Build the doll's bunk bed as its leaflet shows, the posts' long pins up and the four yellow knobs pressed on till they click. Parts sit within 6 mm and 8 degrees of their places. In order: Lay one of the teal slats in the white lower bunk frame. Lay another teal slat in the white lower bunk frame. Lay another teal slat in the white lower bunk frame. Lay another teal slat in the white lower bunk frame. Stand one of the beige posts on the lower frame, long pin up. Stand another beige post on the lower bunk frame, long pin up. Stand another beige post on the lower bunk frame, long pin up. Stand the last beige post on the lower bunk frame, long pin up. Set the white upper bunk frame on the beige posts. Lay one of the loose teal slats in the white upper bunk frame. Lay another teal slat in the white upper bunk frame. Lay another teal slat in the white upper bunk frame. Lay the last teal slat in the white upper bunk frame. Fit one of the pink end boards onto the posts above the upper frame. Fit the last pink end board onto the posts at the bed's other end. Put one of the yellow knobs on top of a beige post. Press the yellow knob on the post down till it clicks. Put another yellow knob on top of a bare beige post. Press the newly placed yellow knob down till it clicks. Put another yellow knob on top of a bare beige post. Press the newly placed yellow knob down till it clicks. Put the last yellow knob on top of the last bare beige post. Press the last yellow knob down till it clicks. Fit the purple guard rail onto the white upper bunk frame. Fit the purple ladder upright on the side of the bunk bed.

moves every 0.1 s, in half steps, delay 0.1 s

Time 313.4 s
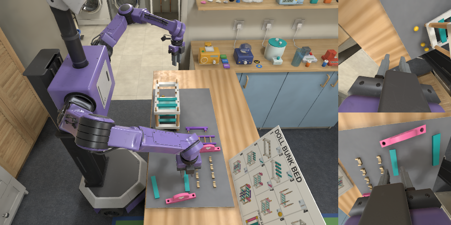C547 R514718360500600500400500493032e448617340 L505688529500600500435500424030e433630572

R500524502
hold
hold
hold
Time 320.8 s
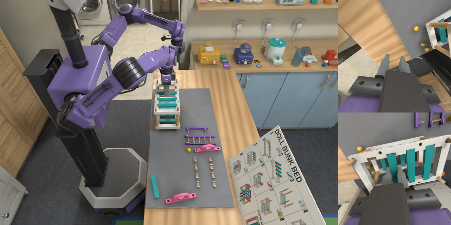C547 R492693466500600496502496400019e464610394 L505688529500600500435500424030e433630572

hold
hold
hold
R500500500
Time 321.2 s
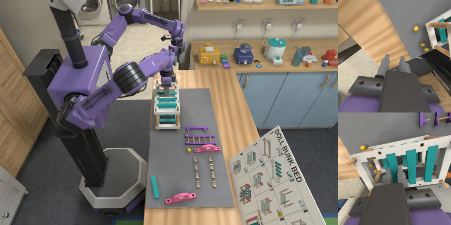C547 R492693466500600500502500400019e464610392 L505688529500600500435500424030e433630572

hold
R500500500
hold
hold
R500500500500500500510
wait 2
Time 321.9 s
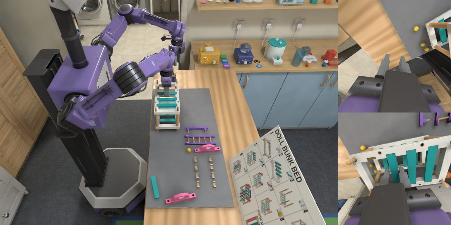C547 R492693466500600500502500400029e464610392 L505688529500600500435500424030e433630572

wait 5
R500488500
R500474496500498500503
R500454484500490500500
R495440464500478500500
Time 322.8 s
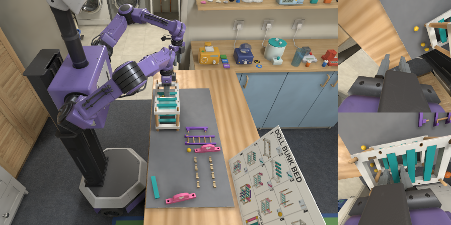C547 R492690466500600500503500400032e463609391 L505688529500600500435500424030e433630572

R492446428500464500500e488484420
R489458394500456500500e487492388
R486478368500452500500e484504364
R484490354498450500500e476514355
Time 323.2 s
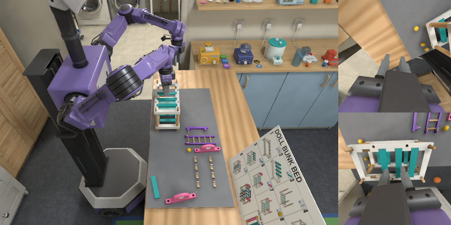C547 R490683452500600501523500403032e461607376 L505688529500600500435500424030e433630572

R482496348498450500500e466526353
R482500346498450500500e456534353
R482500346498450502500e448544357
R482502346498450502500e438552362
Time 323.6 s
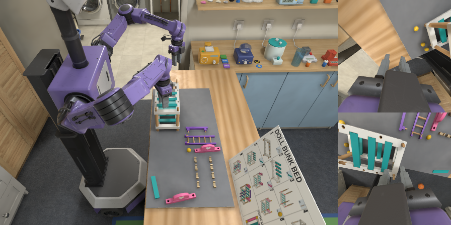C547 R488682429501600501548500413032e455611353 L505688529500600500435500424030e433630572

R482502346498448502500e430560370
R482502346498448500500e419568376
R482502346498450500500e411576386
R480502348498450500500e405584399
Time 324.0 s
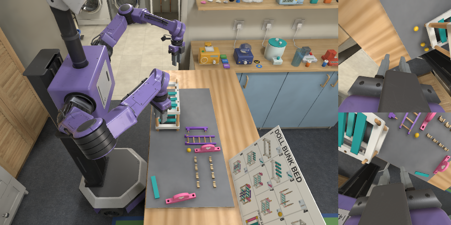C547 R485682405501600501571500429032e443622332 L505688529500600500435500424030e433630572

R482502348496450500500e402590411
R482502346496450502500
R482502346496450502500
R482504348498450502500
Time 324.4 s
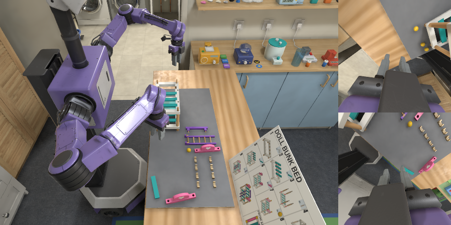C547 R483682381501600501587500450032e427636319 L505688529500600500435500424030e433630572

R482514356498448502500
R484530368498448500500
R487554390496446500500
R490578414496446500500
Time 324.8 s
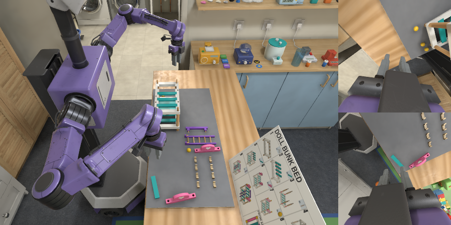C547 R480685360501600501597499476032e413652314 L505688529500600500435500424030e433630572

R492606442496448502500
R495624464498448500500
R498634482498450500500
R498632492498454500500
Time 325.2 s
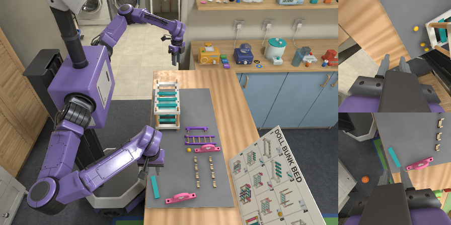C547 R479703353500600500600500504032e406661314 L505688529500600500435500424030e433630572

R500618498498462500500
R498600500500470500500
R500572500
R498550500500490498500
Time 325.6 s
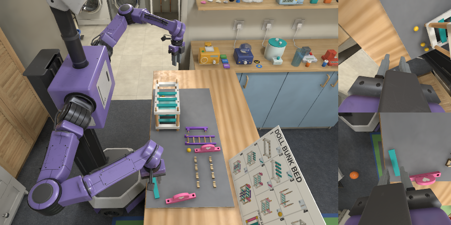C547 R479719352499600500597501522032e405663314 L505688529500600500435500424030e433630572

R500528500
hold
hold
hold
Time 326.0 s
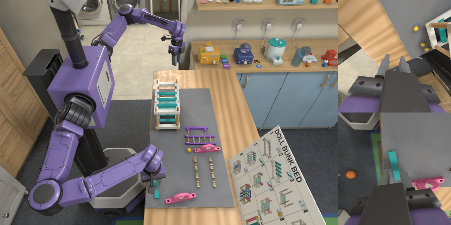C547 R479723352500600500597500524032e405663314 L505688529500600500435500424030e433630572

hold
R500508498
R500518498500498500500
R502530498
R502534498
R502532500
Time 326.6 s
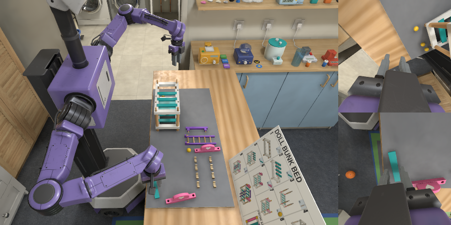C547 R480726352500600500597500525032e405663314 L505688529500600500435500424030e433630572

R500526500
hold
hold
hold
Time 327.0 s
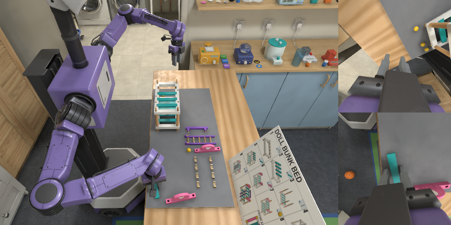C547 R480730352500600500597500525032e406662314 L505688529500600500435500424030e433630572

R500500500500500500468
hold
R500500500
hold
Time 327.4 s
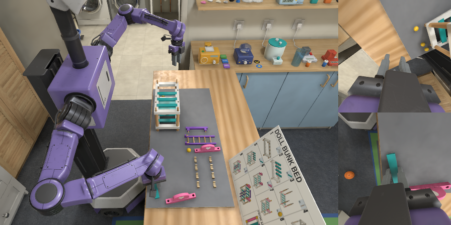C547 R480730352500600500597500525019e406662314 L505688529500600500435500424030e433630572

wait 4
R500488500
R500472500500502500500
R500442500500510498500
R500414500500520498500
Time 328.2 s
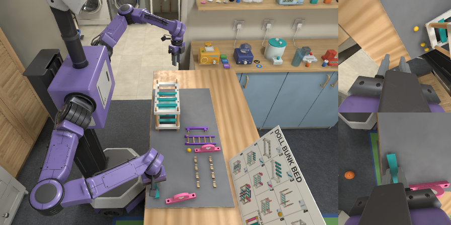C547 R480726352500600500597500524019e405663314 L505688529500600500435500424030e433630572

R500388500502532496500
R500370502502538496500
R502358502502542496500
R502356504500542496500
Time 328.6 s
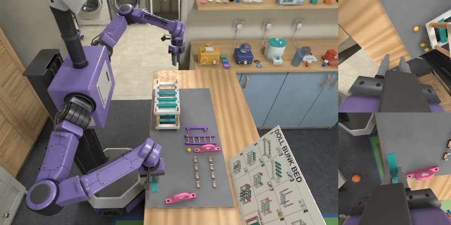C547 R480708352504600501600496505019e404663314 L505688529500600500435500424030e433630572

R502360516500544496500
R505368532500546496500
R508390562502548496500
R510416588500550496500
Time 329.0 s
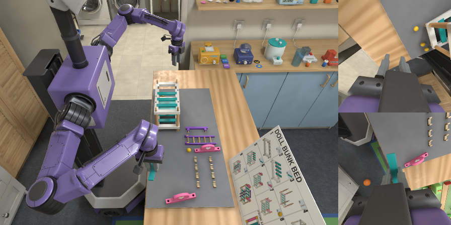C547 R481687356506600499598494481019e409656313 L505688529500600500435500424030e433630572

R511448616500548496500
R514470632500546494500
R514486642500544494500
R514496646500544494500
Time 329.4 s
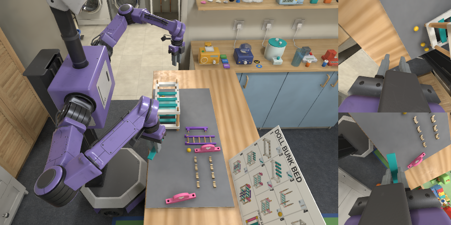C547 R483680375508600496590491457019e422641316 L505688529500600500435500424030e433630572

R514500648500544494500
R514502648500542494500
R514500648502542494500e601404595
R514500648502542494500e595412609
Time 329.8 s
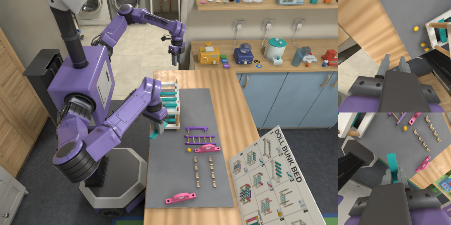C547 R485680397510599493577488437019e438623328 L505688529500600500435500424030e433630572

R514500648502542494500e589420622
R514502648500542494500e580426636
R514500648498542494500e570434646
R514502648498542494500e558444654
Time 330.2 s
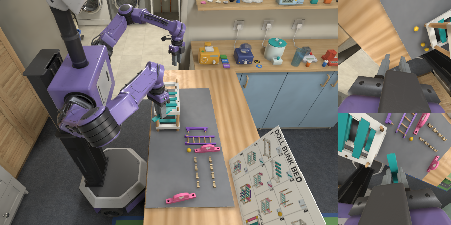C547 R487680420511599489560485422019e452611349 L505688529500600500435500424030e433630572

R514500648498542496500e546456659
R512500648498542496500e536466661
R512500648498542496500e526478663
R512500648498542496500e516490664
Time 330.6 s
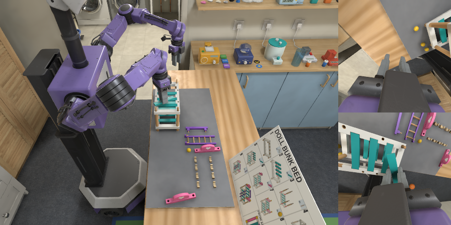C547 R489680443509598484540482410019e458604374 L505688529500600500435500424030e433630572

R514502648498542496500e506502664
R514504646498544494500e498516662
R512512636498542494500e494528652
R509522620498540494500e492538636
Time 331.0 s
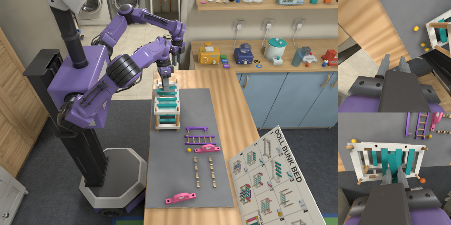C547 R491680465507598480518479404019e459606400 L505688529500600500435500424030e433630572

R508536588498534496500e495542604
R506546558498528498500e506544568
R505544530e513538534
R502536512e518530512
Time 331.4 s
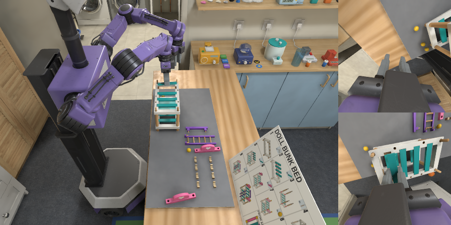C547 R492686477505597477502477403019e459612414 L505688530500600500435500424030e433630572

R502522504e512518500
Re506508498
hold
hold
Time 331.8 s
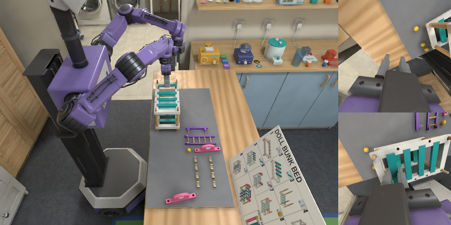C547 R492689478505597477500477403019e461615414 L505688529500600500435500424030e433630572

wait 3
R500502498
R498506498
R498512498
R496512498
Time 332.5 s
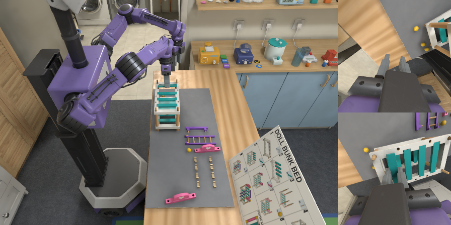C547 R492690477505597477501477403019e461615414 L505688529500600500435500424030e433630572

R494510498
R494506498
R496504498500502506500
R498504500500500510500
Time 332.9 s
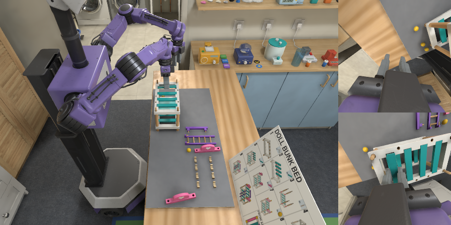C547 R491691477504597477501477403019e461615414 L505688529500600500435500424030e433630572

R500504502502500510500
R502506504508500506500
R500506502522500501500
R500508502532500499500e524496433
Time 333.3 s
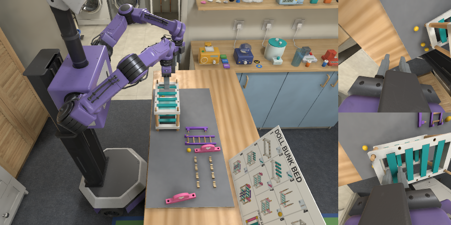C547 R491692478500598481501481402019e462616412 L506688530500600500435500424030e433630572

R500508498536500499500
R500510498532500501500
R500508498522500501500
hold
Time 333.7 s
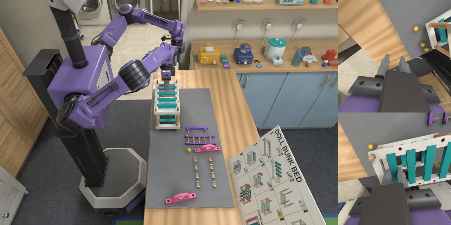C547 R491693477500600499501499400019e466616402 L505688529500600500435500424030e433630572

hold
hold
hold
R500502500500500500510
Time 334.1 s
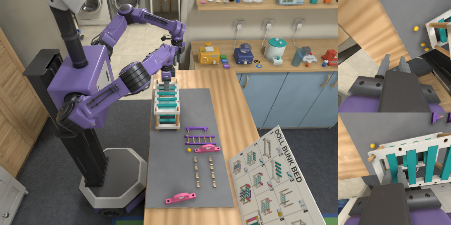C547 R491693478500600500501500400019e466616400 L505688529500600500435500424030e433630572

hold
hold
R500500500
hold
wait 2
